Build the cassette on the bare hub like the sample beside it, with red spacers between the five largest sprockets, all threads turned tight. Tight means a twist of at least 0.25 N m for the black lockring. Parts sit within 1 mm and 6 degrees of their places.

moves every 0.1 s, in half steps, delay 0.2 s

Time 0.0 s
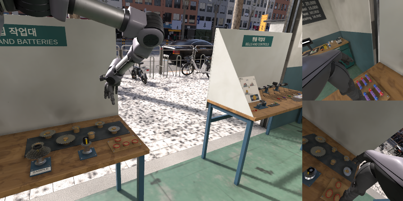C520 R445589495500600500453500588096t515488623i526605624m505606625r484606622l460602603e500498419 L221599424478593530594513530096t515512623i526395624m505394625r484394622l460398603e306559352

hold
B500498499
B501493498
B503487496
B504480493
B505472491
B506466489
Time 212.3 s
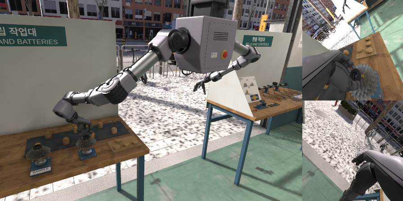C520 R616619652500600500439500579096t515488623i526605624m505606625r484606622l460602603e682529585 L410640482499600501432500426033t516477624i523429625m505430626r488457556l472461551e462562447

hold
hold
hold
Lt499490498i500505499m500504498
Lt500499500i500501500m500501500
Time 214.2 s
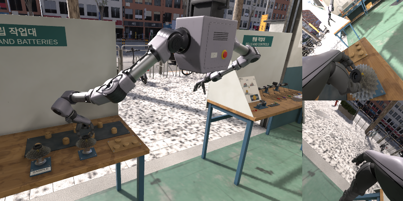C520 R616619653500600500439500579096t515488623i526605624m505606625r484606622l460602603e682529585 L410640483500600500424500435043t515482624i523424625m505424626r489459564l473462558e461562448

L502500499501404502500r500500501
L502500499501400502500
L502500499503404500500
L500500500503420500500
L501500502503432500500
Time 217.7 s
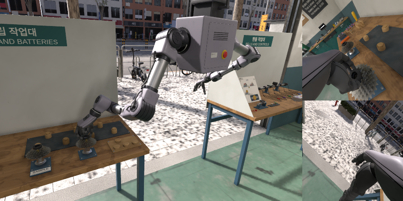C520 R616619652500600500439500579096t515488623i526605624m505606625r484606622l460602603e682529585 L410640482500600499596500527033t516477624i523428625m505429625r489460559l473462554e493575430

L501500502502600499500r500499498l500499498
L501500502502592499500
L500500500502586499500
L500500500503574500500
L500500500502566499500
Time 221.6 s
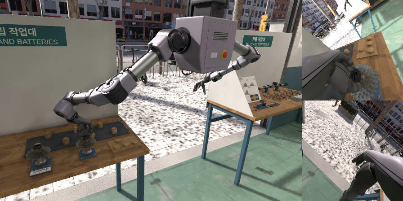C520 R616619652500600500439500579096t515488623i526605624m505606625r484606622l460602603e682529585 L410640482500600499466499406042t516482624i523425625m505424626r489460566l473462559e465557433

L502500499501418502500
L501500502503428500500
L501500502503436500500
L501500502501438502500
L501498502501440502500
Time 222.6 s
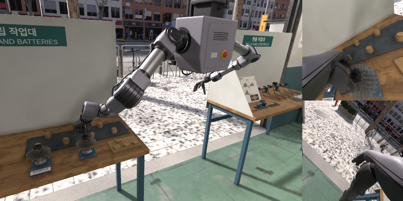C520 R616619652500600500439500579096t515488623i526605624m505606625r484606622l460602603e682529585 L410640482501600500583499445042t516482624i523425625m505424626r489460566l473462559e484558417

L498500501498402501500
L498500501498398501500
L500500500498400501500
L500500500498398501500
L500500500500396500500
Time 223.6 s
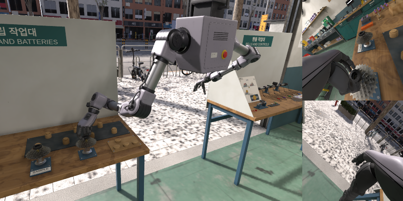C520 R616619652500600500439500579096t515488623i526605624m505606625r484606622l460602603e682529585 L410640483499600500538500592038t515480624i523427625m505427625r489460566l473462559e487584458

Lt501497499i500502499m500501499
Lt502490498i500503499m500504498r500499498l500500498
L503502500500508500500t502484496i499507497m500508497r500500497
L501502502500530500500t502484496i499509498l500500497
L500502500500556500500t501483496i499511498m500510497r500500497
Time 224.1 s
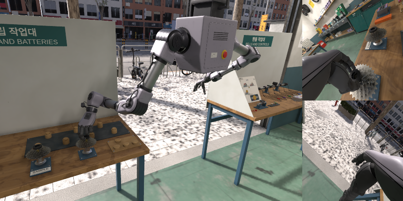C520 R616619652500600500439500579096t515488623i526605624m505606625r484606622l460602603e682529585 L410640482500600500527500596034t515477624i523428626m505429625r489460564l473462558e486584461

L500500500500580500500r500500497l500500498
L500500500500594500500l500500498
L500500500500602500500r500500497l500500498
L500500500500600500500
L500500500502602499500m500509498r500499497l500499498
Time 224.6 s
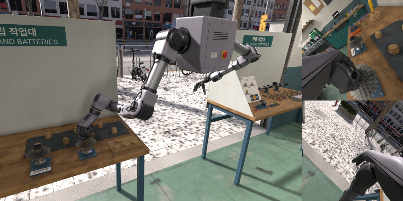C520 R616619652500600500439500579096t515488623i526605624m505606625r484606622l460602603e682529585 L410640482500600499584500555033t515477624i523429626m505429625r489460560l473462555e493581442

L500500500502604499500
L500500500503604500500
L500500500503600500500r500499498l500499498
L500500500502592499500
L500500500502582499500
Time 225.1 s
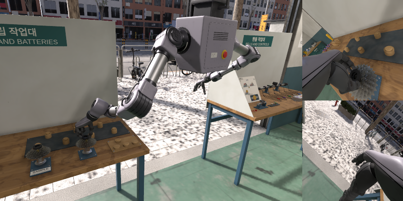C520 R616619652500600500439500579096t515488623i526605624m505606625r484606622l460602603e682529585 L410640482500600499594500465033t515477624i523429626m505429626r488459557l472461552e487563419

L500500500502574499500
L500500500500568500500
L500502500500560500500
L500502500500558500500
L500502500499562498500
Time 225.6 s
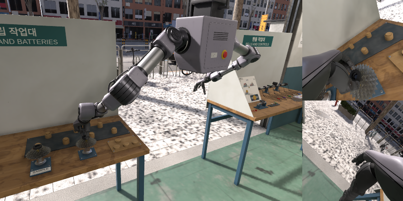C520 R616619652500600500439500579096t515488623i526605624m505606625r484606622l460602603e682529585 L410640482500600500552500414033t515478624i523429626m505430626r488458556l472460551e475550416

L500500500499564498500
L500500500499568498500
L500502500499582498500
L500500500500596497500
L501500502500600497500
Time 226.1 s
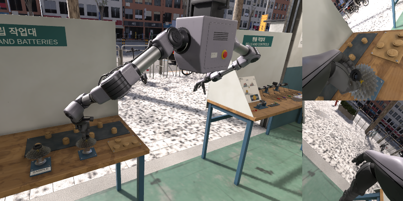C520 R616619652500600500439500579096t515488623i526605624m505606625r484606622l460602603e682529585 L410640482499600499491499400033t516478624i523429626m505430625r488458556l472460551e467551425

L501502502499600498500
L501500502499584498500
L501500502499566498500
L501500502496536498500
hold
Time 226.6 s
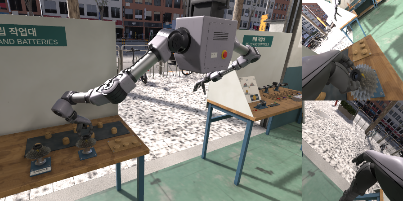C520 R616619652500600500439500579096t515488623i526605624m505606625r484606622l460602603e682529585 L410640482499600501423500436033t516478624i523429626m505430626r488458556l472460551e461562449

hold
Lt499483496i499509498m500507497r500499500
Lt499492499i500504499m500503499
Lt501500500i500499500m500500501r500501500
Lt501501500m500499500r500501500
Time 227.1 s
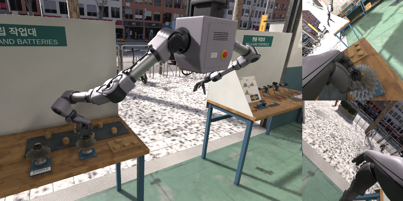C520 R616619652500600500439500579096t515488623i526605624m505606625r484606622l460602603e682529585 L410640482500600499420500440033t515478624i523429626m505430625r488457556l472460551e461563452

Li500499500
Lt499500500i500499500m500499500
Lt500501500i500498500m500498500
Lt500504500i500496500m500496500
hold
Lm500497500r500500501
Lt499499500r500501505l500501504
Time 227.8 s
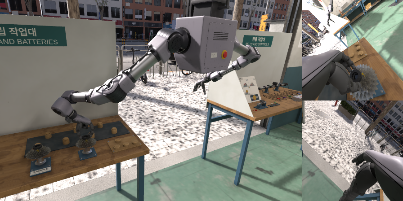C520 R616619652500600500439500579096t515488623i526605624m505606625r484606622l460602603e682529585 L410640483500600499420500440043t516483625i523424626m505426626r488458556l472460551e461563452

Lr500502506l501502505
Lr500502506l501502506
L500500500500484500500r500500505l500501505
L500500500501460502500r500500504
L500502497501434502500i500501500
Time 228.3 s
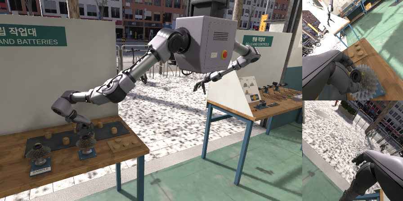C520 R616619653500600500439500579096t515488623i526605624m505606625r484606622l460602603e682529585 L410640483500600499423500437043t515482625i523424626m505424626r489460563l473463557e461563451

L500500497500414500500l500500501
L500500497502400499500
L502500499503396500500
L502500499503408500500
L503500500503422500500
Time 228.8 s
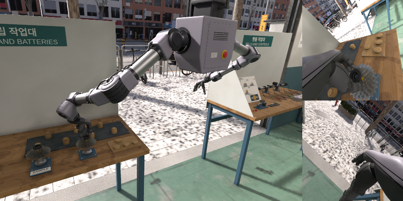C520 R616619652500600500439500579096t515488623i526605624m505606625r484606622l460602603e682529585 L410640482500600498488498401043t515482625i523424626m505424626r489460565l473462559e467552427

L500500500501432502500
L501500502501438502500
L502500503501440502500
L502500503501438502500
L501500502501438502500
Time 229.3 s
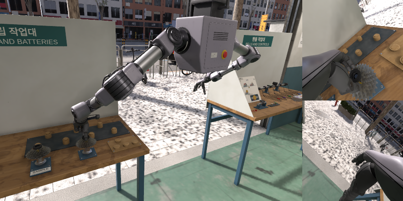C520 R616619652500600500439500579096t515488623i526605624m505606625r484606622l460602603e682529585 L410640482501600499550499413043t515482625i523424626m505424626r489460565l473462559e474549417

L500500500501430502500
L500500500500424503500
L500500503500416503500
L498500501501406502500
L500502500500400500500
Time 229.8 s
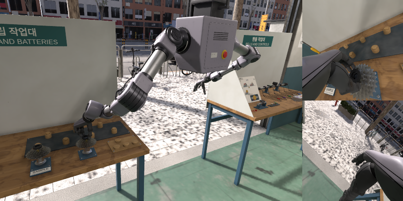C520 R616619652500600500439500579096t515488623i526605624m505606625r484606622l460602603e682529585 L410640482501600500593499463043t515482625i523424626m505424626r489460565l473462559e487562419

L500502500498398501500
L500500503498400501500
L500500500497396500500
L500500500499396498500
L501502502499398498500
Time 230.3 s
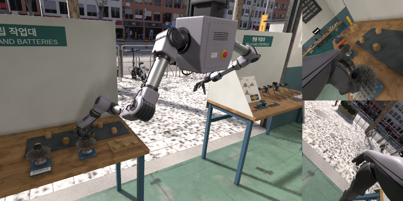C520 R616619652500600500439500579096t515488623i526605624m505606625r484606622l460602603e682529585 L410640482500600501586500552043t515482625i523424626m505424626r489460565l473462559e493580440

L501500502497406500500t500496500i500505500m500504500
L500500503496424498500t500493500i499509500m500508500
L501500502498446497500t500490500i499511500m500511500
Lt500495500i500503500m500505500
L503502500499494498500t501493498i500505498m500503498l500500499
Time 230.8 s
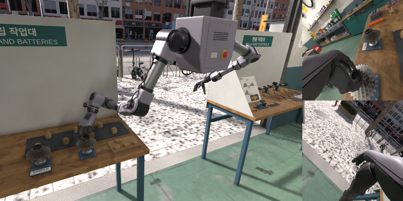C520 R616619652500600500439500579096t515488623i526605624m505606625r484606622l460602603e682529585 L410640482499600500528500596035t514479625i523429626m505429627r489460565l473462559e486584461

Lt502486496i499507497m500506496r500500497l500500497
L503502500500514500500t502482495i499510497m500508496
L503500500502538499500r500500497
L503500500502564499500r500500497l500500498
L502500499500586500500l500500498
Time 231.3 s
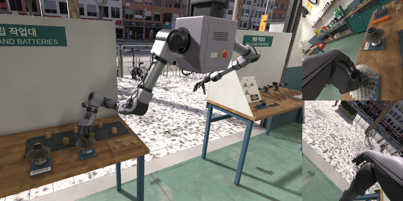C520 R616619652500600500439500579096t515488623i526605624m505606625r484606622l460602603e682529585 L410640482500600500536500593033t516477624i523429626m505429625r489460563l473462557e487584459

L502500499500598500500r500500497l500500498
L502500499500602500500r500499497l500500498
L502500499500604500500
L502500499500604500500r500499498l500499498
L500500500500602500500
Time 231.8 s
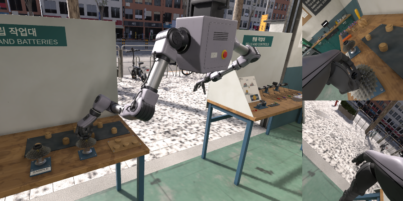C520 R616619652500600500439500579096t515488623i526605624m505606625r484606622l460602603e682529585 L410640482500600500594500533033t516477624i523429626m505429625r488459558l473462554e493578435

L500500500501602502500r500499498l500499498
L502500499503600500500
L502500499502592499500
L500500500502584499500t500484497r500498499l500499499
L500500500503572500500
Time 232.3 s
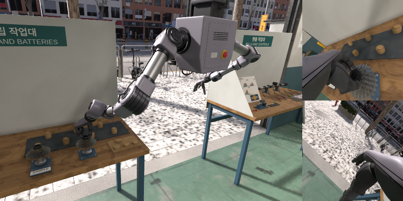C520 R616619652500600500439500579096t515488623i526605624m505606625r484606622l460602603e682529585 L410640482500600499584499446033t515477624i523429626m505429625r488458556l473461551e485559417

L499500498500564500500
L499500498500560500500
L499500498500562500500
L499500498500562500500
L500500500499564498500
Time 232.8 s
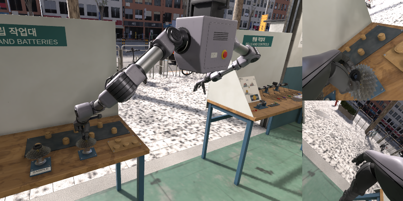C520 R616619652500600500439500579096t515488623i526605624m505606625r484606622l460602603e682529585 L410640482500600500539500408033t515478624i523429625m505429625r488457555l472460551e472548417

L498500501499570498500
L498500501500586500500
L498500501502598499500
L498500501500604497500
L500500503499596498500
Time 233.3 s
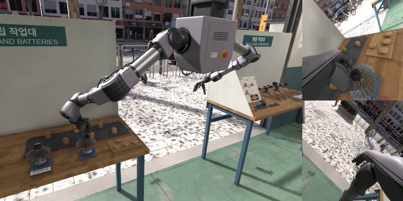C520 R616619652500600500439500579096t515488623i526605624m505606625r484606622l460602603e682529585 L410640482499600500469500405033t515478624i523429625m505429625r488457555l472460551e466555431

L501500502499582498500
L501498502499556498500
L501498502496526498500
L501500502497508500500
L501500502499502498500
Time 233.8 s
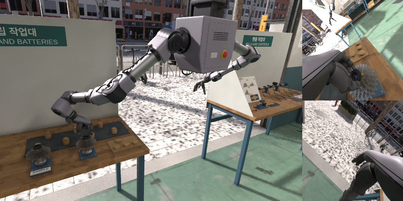C520 R616619652500600500439500579096t515488623i526605624m505606625r484606622l460602603e682529585 L410640482499600500420500440033t515478625i523429625m505430625r488457555l472460551e461563451

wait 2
Lt500490498i500505499m500504499
Lt500499500i500501500m500501500
Lt500501500i500499500m500499500
hold
Lt500500499i500499500m500499500
Li500498500m500498500
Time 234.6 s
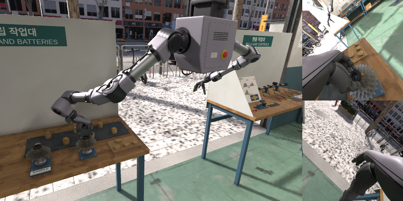C520 R616619652500600500439500579096t515488623i526605624m505606625r484606622l460602603e682529585 L410640482500600500420500440037t515481625i523428626m505429625r488457555l472460551e461563452

Lt500503500i500496500m500496500
Lt500503500
Lt500503500
Lt500501500r500502503l500501503
Lt500499500r500503506l501502505
Lr500502507l500502507
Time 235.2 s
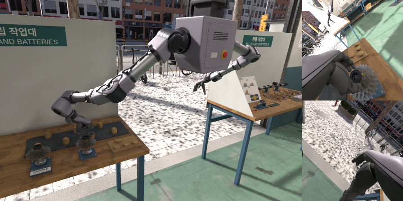C520 R616619652500600500439500579096t515488623i526605624m505606625r484606622l460602603e682529585 L410640482500600500420500440044t515484624i523424626m505425625r488457556l472461551e461563452

L500500500500488500500r500502506
L500500500500464500500r500501505l500500504
L499502498498436501500
L499502498500412500500
L500500497501400502500
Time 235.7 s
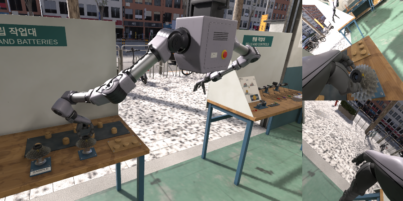C520 R616619652500600500439500579096t515488623i526605624m505606625r484606622l460602603e682529585 L410640483500600499437499422043t515483624i523424626m505425625r489460565l473462559e463561443

L500498497501396502500r500500501
L502498499503400500500
L501500502503418500500
L501500502503432500500
L501500502501438502500
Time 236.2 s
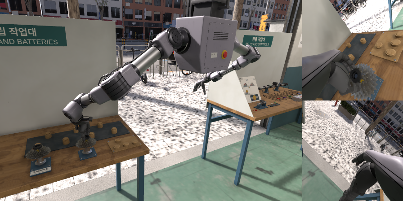C520 R616619652500600500439500579096t515488623i526605624m505606625r484606622l460602603e682529585 L410640482501600499519498402043t515482624i523424626m505425625r489460566l473462559e469548420

L503500500501440502500
L504500502501440502500
L501500502502440503500
L500500503501434502500
L501502502500422503500
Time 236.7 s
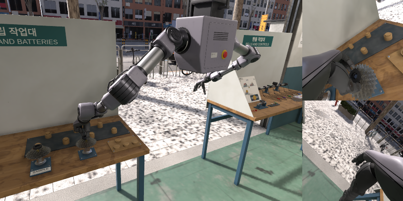C520 R616619652500600500439500579096t515488623i526605624m505606625r484606622l460602603e682529585 L410640482501600500569499427043t515482624i523424626m505425625r489460566l473462559e479553416

L498500501500412503500
L498500501500402503500
L497500500498394501500
L501500502500394500500
L500500500500392500500
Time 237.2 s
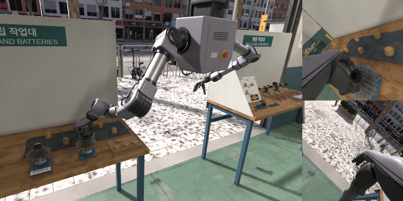C520 R616619652500600500439500579096t515488623i526605624m505606625r484606622l460602603e682529585 L410640482500600500600500501043t515482624i523424626m505425625r489460566l473462559e491571426

L500502500497394500500
L501502502497394500500
L501500502499392498500
L500500500499398498500t500498500i500503500m500502500
L498500501498412497500t500495500i499506500m500505500
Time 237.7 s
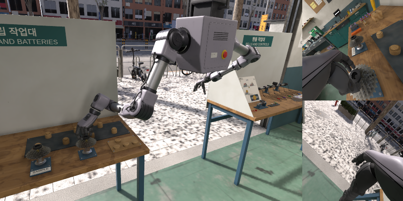C520 R616619652500600500439500579096t515488623i526605624m505606625r484606622l460602603e682529585 L410640482499600501555499583043t515482624i523424626m505425625r489460566l473462559e490584452

L501500502498434497500t500491500i499509500m500509500
L503500500499464498500t500489500i499511500m500510500
Lt500499500i500502500m500501500
Lt501493498i500504498m500503498r500500499l500500499
L502502503499506498500t502486496i499507497m500505497r500500497l500500497
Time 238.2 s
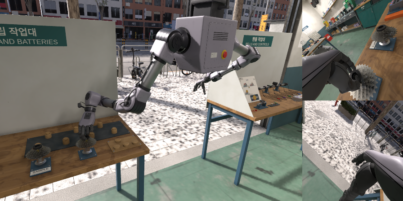C520 R616619652500600500439500579096t515488623i526605624m505606625r484606622l460602603e682529585 L410640482499600500508500600034t515479625i523429627m505429626r489460566l473462559e483583465

L501502502499528498500t502482496i499510497m500508497
L503502500500554500500t501484496r500500497
L502502499500578500500i499512497m500509497r500500497l500500498
L500502500500594500500r500500497l500500498
L502502499500602500500r500500497l500500498
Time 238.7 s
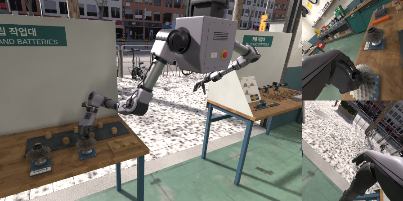C520 R616619652500600500439500579096t515488623i526605624m505606625r484606622l460602603e682529585 L410640482500600500542500591032t515477624i523429625m505429625r489460562l473462556e488584458

L502502499500602500500i499511498r500500497l500499498
L500502500500602500500t501487497i499509498m500506498l500499498
L502502499500606500500t501490498i499507499m500505499r500499498
L503500500500604500500
L503500500502602499500
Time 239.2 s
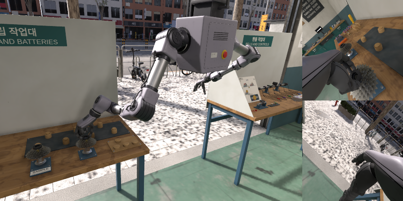C520 R616619652500600500439500579096t515488623i526605624m505606625r484606622l460602603e682529585 L410640482500600499598500520033t515478624i523430625m505430625r489460558l473461553e493575431

L503502500502604499500r500499500l500499500
L503502500503600500500
L502500499503586500500t501488498i499508498m500506498
L500500500502572499500t501486498i499509498m500507498r500499500
L500502500500564500500
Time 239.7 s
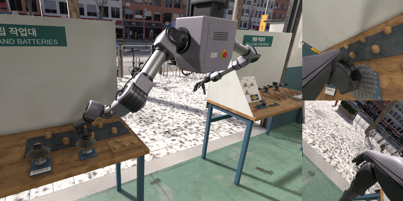C520 R616619652500600500439500579096t515488623i526605624m505606625r484606622l460602603e682529585 L410640482500600500577500437033t515477624i523429626m505430625r488459558l472461553e482556416

L502502499500562500500
L502502499500562500500
L502502499499560498500t501485496r500500499l500500499
L502502499499566498500
L500502500499578498500
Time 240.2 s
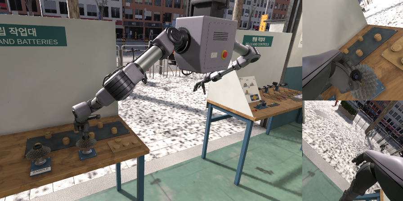C520 R616619652500600500439500579096t515488623i526605624m505606625r484606622l460602603e682529585 L410640482500600499531499405032t516477624i523430626m505430625r488458557l472460553e470547418

L500502500502590499500
L501502502502596499500t499492499i499507499m500504499
L501502502499596498500t499495499i500506499m500503499r500500502l500500501
L501502502499584498500
L501502502499562498500m500502499r500501503l500501502
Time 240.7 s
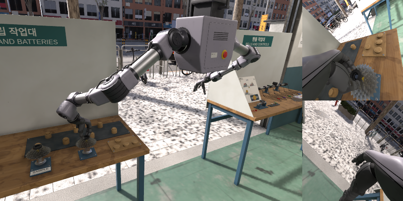C520 R616619652500600500439500579096t515488623i526605624m505606625r484606622l460602603e682529585 L410640482499600500454500411033t516478624i523429626m505430625r488458557l472461552e464558436

L503502500498532497500t498493499i500505499l500501502
Lr500501502
L500502500497502500500l500500501
hold
hold
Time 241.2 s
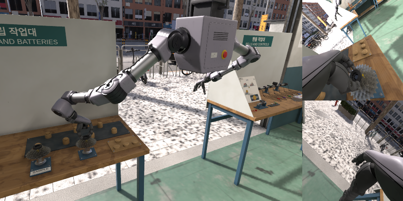C520 R616619652500600500439500579096t515488623i526605624m505606625r484606622l460602603e682529585 L410640482500600500431500428033t515478624i523429626m505430625r488459560l473461555e462562446

Lt500495500i500503500m500501500
Lt500499500i500501500
Lt500501500i500499500m500499500
hold
Lt500501500i500499500m500499500
Lt500501500i500499500m500498500
Lt500503500i500496500m500496500
Lt500503500i500497500m500497500
hold
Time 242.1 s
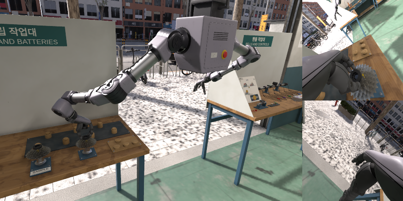C520 R616619652500600500439500579096t515488623i526605624m505606625r484606622l460602603e682529585 L410640482500600500431500428039t515481624i523427626m505427625r489459561l473461555e462562446

Lt499500500i500499500m500499500r500501502l500501502
Lt500499500m500499500r500501504l500501503
Ll500501504
L500500500500492500500r500500503
L500500500500468500500r500500502
L499500498500442500500
